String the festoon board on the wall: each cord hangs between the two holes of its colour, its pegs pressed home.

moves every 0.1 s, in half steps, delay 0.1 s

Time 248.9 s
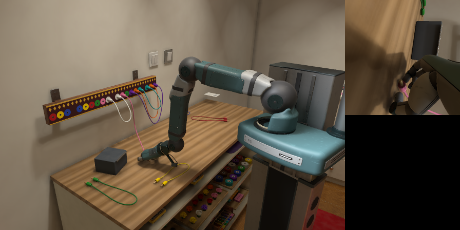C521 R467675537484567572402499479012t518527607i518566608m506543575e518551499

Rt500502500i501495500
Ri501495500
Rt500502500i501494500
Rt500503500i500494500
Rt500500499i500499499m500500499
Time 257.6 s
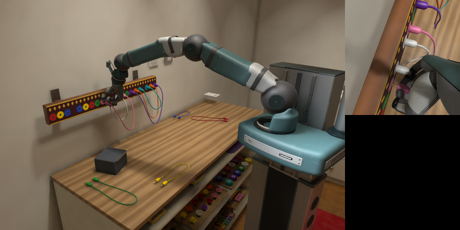C521 R417600541424563483548572551004t517533607i518558609m506545562e521529491

R498502501t501508496i502491495
Rt501509495i502490494
Rt502511495i502489494
Ri502488494
Rt502512494i502488493
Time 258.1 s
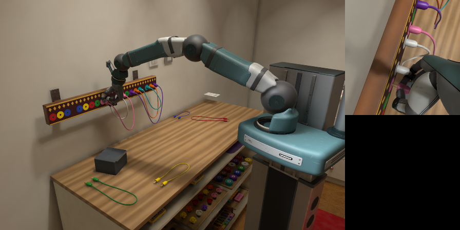C521 R417600541424563483548572551003t517533607i519558609m506545562e521530491

R498502501t502518490i503482489m500500501
Rt504526483i506476482
Rt504527481i506475480
R500502503
R498500504
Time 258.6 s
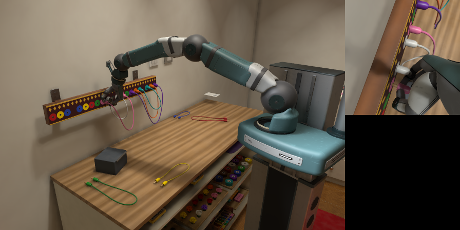C521 R417600541424563483548572551003t517533607i518557608m506545563e521530491

R497500505
R495500507
R492500509
R488500510
R488500510
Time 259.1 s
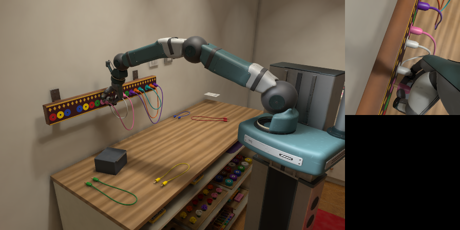C521 R416600542424563483548572551002t516534607i518558609m506545563e520531492

R489500509
R491500511
hold
hold
R491500508
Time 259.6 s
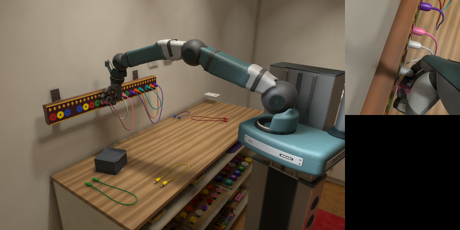C521 R415600543424563483548572550002t516534607i518558609m506545563e519534493

hold
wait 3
R495502504t505526482i506474480
R501502502t504518490i504483487m500499503
R501502502500500500500t503503497i501499496m500500506
R502502499t501493500i499510499m500498508
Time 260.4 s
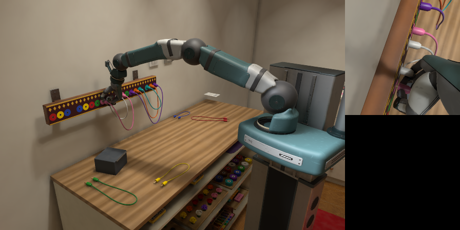C521 R416600543424563484548572550002t516534607i518558609m506545564e520533492

R512502492t501490500i499511499m500500505
R521502482500498500500t500490501i498510500m500501503
R523498475t500496500i499507500m500500504
R522496473500498500500i499503500
R510492478i500499500m500499502
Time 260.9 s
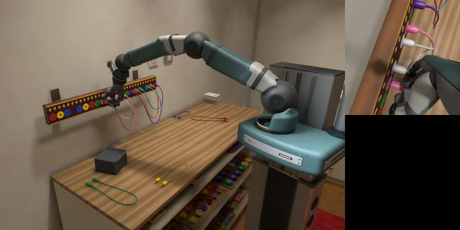C521 R420600539424562483547572551018t517524607i517571607m506544573e523524490

R497486481499496498500t500501500i500497501
R491486487i500497500
R492490491
R487494500
R484500509i500499500
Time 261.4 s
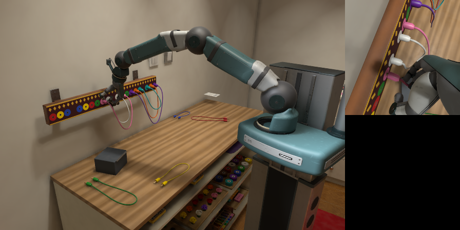C521 R419596535424563482547572551016t517525607i517569608m506543574e523523488

R480502514
R479500518501500502500i500498500
R477500519
R473500521
Ri500496501
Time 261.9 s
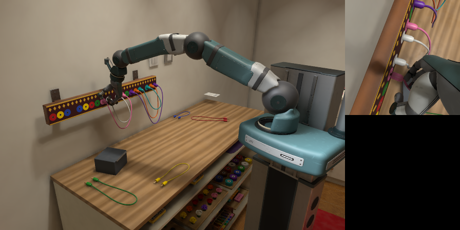C521 R417596536425563482548572551016t517525607i517571607m506543574e521528490

R479502513
R479500513
Ri501494501
hold
Ri501494501
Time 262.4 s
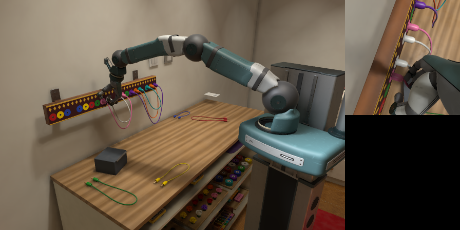C521 R417596537425563482549572550017t517525607i517571607m506543574e520529490

hold
Ri501494501
hold
hold
Ri501494500
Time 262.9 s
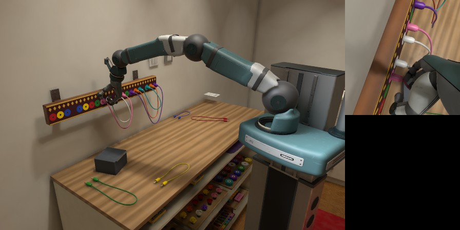C521 R417596538425563482549572550016t517525607i517570608m506543574e520529490

hold
Ri501493500
hold
hold
hold
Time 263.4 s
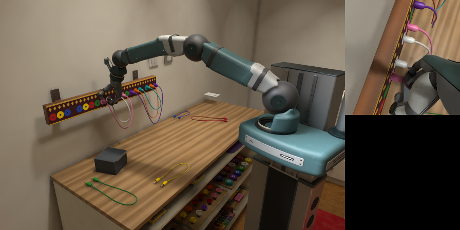C521 R417596538425563482549572550016t517525607i517569608m506543574e520529490

Ri501493499
R478500511
R493498504
R516494494
R540486497501500502500
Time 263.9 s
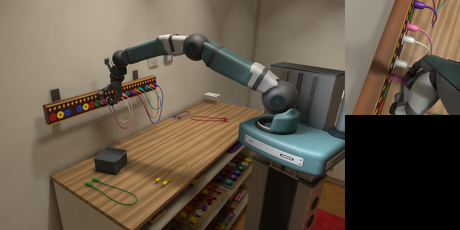C521 R417596538424563483548572550016t517525607i517569609m506543574e521527490

R559474507501502502500i501495498
R581468518504500502500i500501499
R597470525510494502500i499504500
R614482532520482504500i499505501
R626498537528472505500
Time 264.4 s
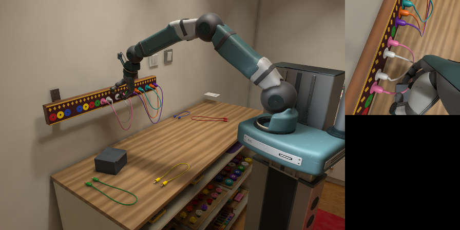C521 R434590541423562485546571554014t517525607i518565607m506543574e534509487

R629514543535470504500i500502500
R627524547538470502500
R622534551540472497500
R619542556542476493500
R612554560543478492500
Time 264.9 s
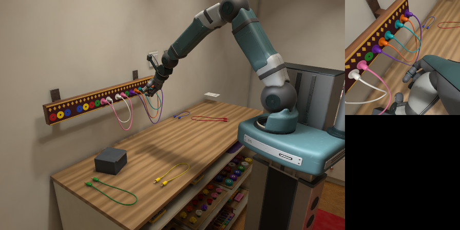C521 R470594553426566486525545586015t517525607i517569608m506543574e556494487

R603562562545480488500
R596568563545482485500
R592566561544484484500
R584554552532492486500
R571540540522498489500
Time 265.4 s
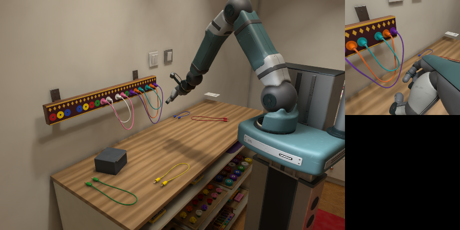C521 R494609568435576501512509599015t517525607i517569608m506543574e558498496

R545522525
hold
hold
R501502502500500500500
hold
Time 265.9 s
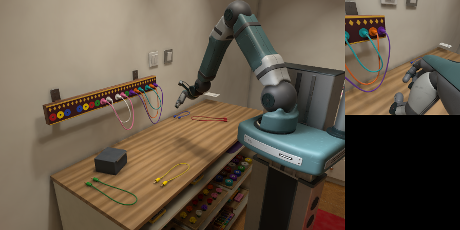C521 R504614573439579508512499599015t517525607i517569608m506543574e560501502

hold
B500500501
B500500508
B500500523
R499502498 B500500542
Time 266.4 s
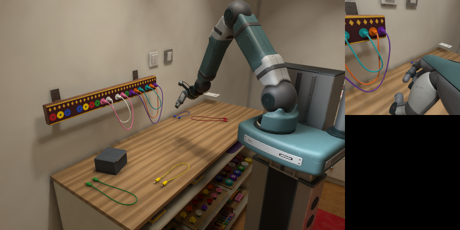C521 R503614573439579508511498599015t517525607i517569608m506543574e559501501

B500500556
R499502498 B500500561
B500500559
B500500551
B500500536
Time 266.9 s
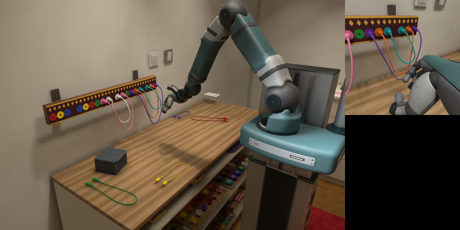C521 R484614552438579496492499600015t517525607i517569608m506543574e553501493

B500500517
R503502501 B502500504
B507500499
B514500499
B521500499
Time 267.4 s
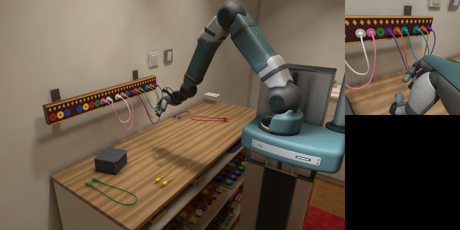C521 R478614543439579492485499599015t517525607i517569608m506543574e551501488

B527500500
B533500500
B539500500
B544500500
B549500501
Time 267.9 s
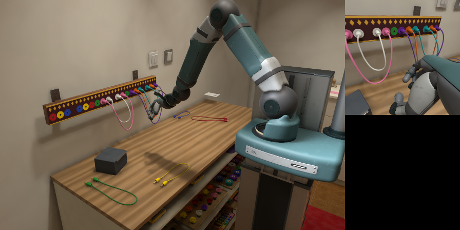C521 R469614531439579492485499599015t517525607i517569608m506543574e541501476

B553500501
B558500500
B562500500
B565500500
B568500500
